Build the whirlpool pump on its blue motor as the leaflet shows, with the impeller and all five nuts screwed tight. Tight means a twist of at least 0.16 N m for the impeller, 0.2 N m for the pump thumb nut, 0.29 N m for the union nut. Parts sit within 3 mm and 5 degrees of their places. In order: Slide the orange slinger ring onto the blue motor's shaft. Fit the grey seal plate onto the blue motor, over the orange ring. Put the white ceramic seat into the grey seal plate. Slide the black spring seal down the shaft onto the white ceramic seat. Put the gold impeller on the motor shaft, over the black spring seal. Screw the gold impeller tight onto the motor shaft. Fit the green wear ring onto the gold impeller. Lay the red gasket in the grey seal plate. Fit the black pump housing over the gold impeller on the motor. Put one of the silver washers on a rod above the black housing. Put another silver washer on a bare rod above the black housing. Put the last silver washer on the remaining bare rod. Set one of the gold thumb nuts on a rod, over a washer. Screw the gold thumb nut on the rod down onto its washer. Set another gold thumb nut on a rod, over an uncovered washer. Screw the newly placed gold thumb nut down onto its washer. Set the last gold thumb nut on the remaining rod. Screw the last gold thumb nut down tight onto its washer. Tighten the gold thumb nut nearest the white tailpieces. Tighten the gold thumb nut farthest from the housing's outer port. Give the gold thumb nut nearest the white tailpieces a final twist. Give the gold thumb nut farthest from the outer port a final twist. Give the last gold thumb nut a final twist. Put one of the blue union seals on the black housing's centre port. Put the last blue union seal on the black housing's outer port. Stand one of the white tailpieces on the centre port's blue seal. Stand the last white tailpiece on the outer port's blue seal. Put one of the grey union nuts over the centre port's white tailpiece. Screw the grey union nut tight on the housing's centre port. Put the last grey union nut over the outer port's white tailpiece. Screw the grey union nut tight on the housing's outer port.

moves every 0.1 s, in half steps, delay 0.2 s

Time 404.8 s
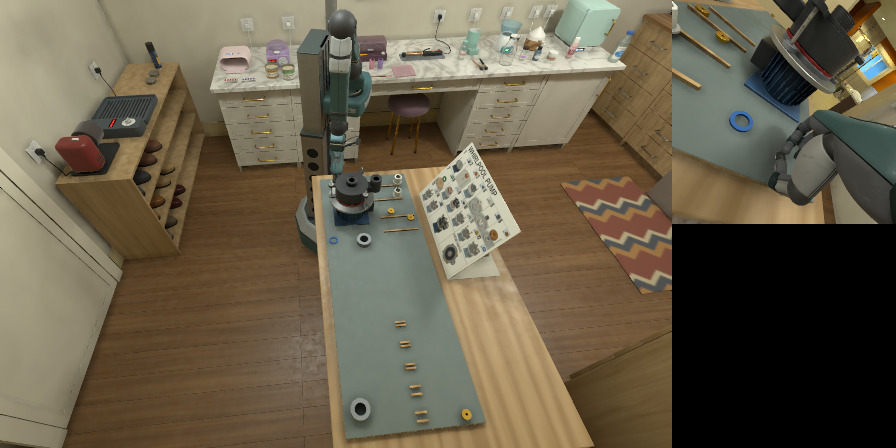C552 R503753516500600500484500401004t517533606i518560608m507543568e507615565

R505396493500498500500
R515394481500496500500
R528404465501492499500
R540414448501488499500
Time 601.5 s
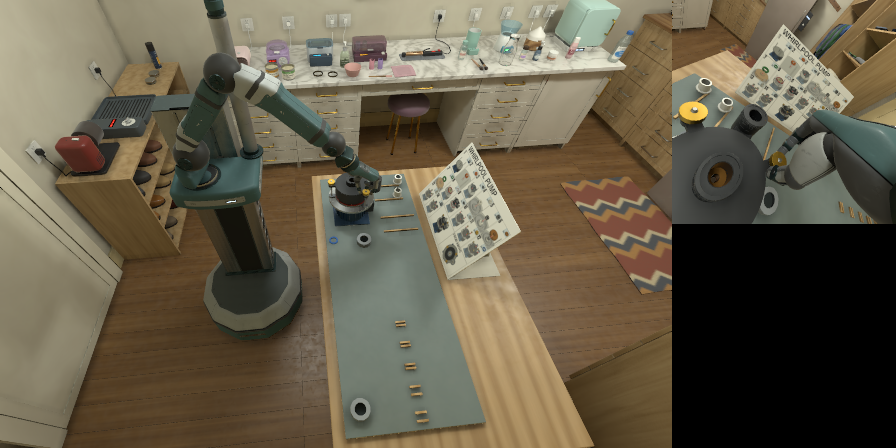C552 R528711459500600500599500488012t516528625i515565626m507545569e427608467

Rt492499500i508501500
Rt485503500i513497500
Rt484507500i514493500
Rt491508500i509492500
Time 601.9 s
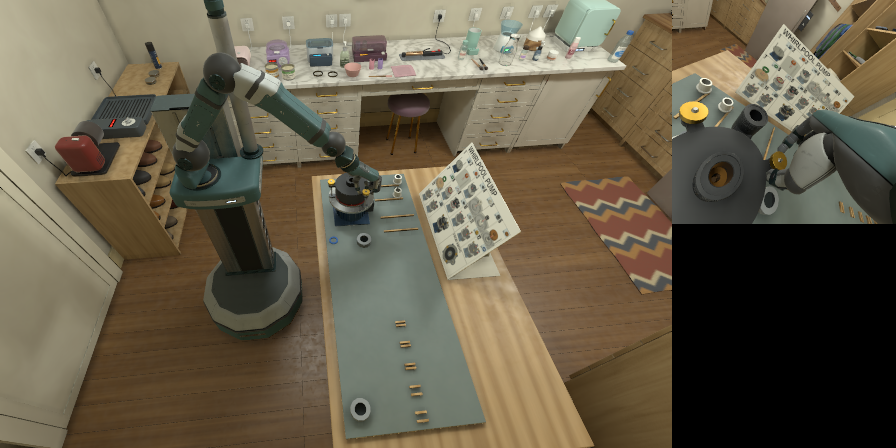C552 R528711459500600500599500488016t512525624i520568626m507545569e427608467

Rt500510500i501491499
Rt508512499i495488497
Rt510513498i493487496
R500500500t511508499i494491497
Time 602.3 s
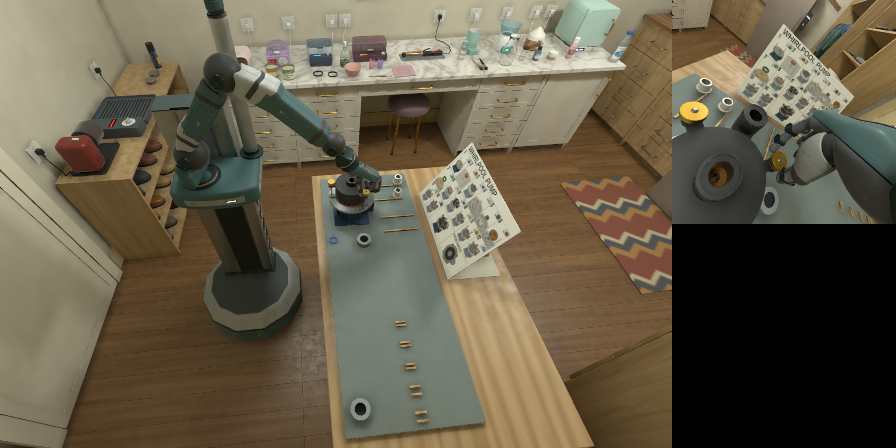C552 R528711459500600500599500488004t500533624i531560626m507545569e427608467

Rt511507499
Rt512508498i494492496
Rt512509497i494491496
Rt512510497i493491496
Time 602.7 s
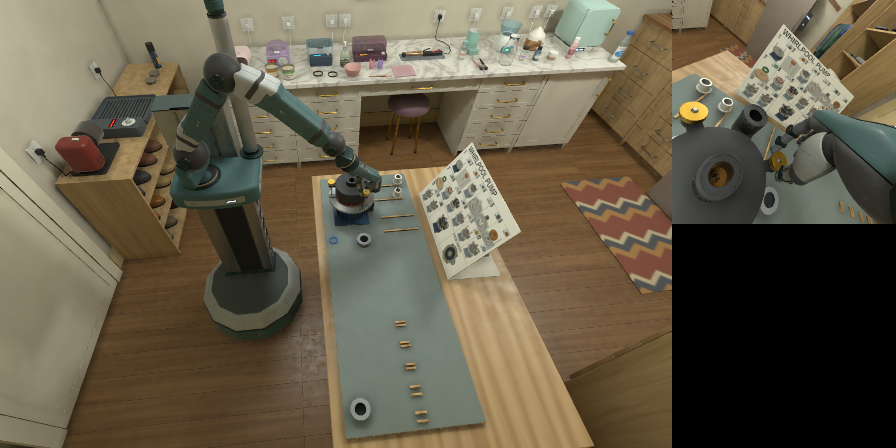C552 R528711459500600500599500488004t504533625i527559626m507545569e427608467

Rt512511496i493490496
Rt511512496i494489496
Rt510514496
hold
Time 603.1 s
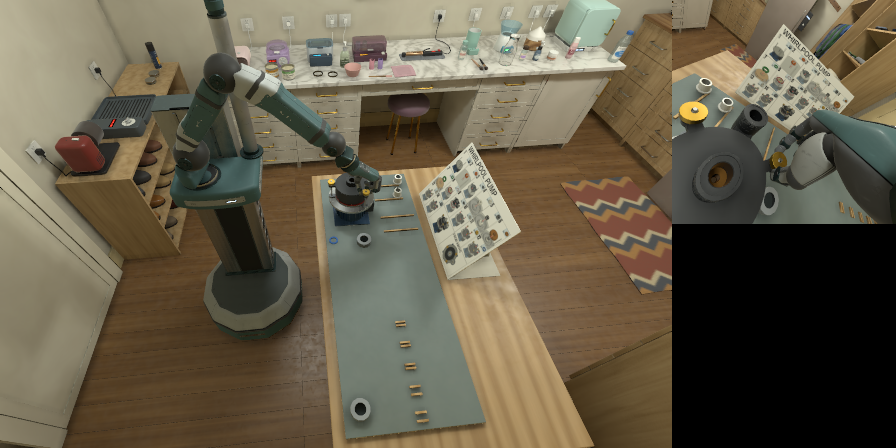C552 R528711459500600500599500488010t511530625i519563626m507545569e427608467

Rt503499500i499501500
Rt502496499i499504500
Rt500496500i499504500
Rt494497500i504502500
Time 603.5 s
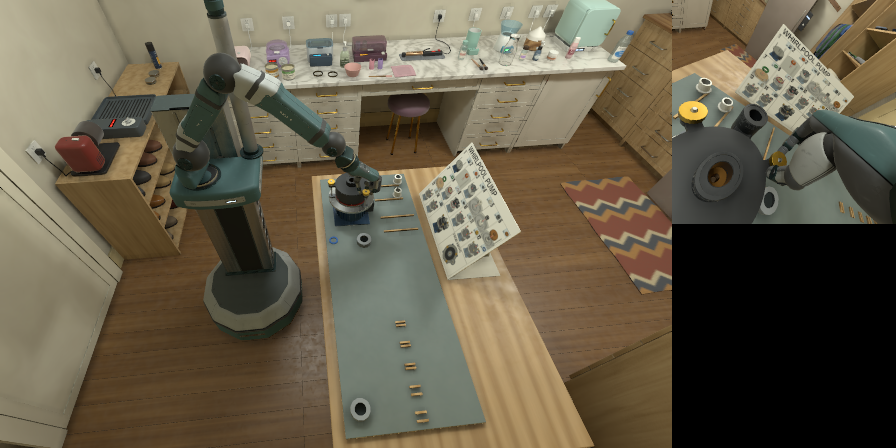C552 R528711459500600500599500488012t516528625i515565626m507545569e427608467

Rt488501500i511499500
Rt484506500i515495500
Rt488508500i512493500
Rt496509500i504491499
